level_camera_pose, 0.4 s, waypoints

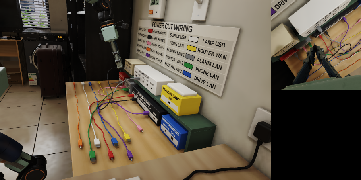R -64 213 901, 32 95 -1, -1 0 -100, 11. Camera 1129, 3 36 93, 100 -8 0
R484553475532595499499500400011

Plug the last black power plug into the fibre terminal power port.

R483558496531595508525500403000
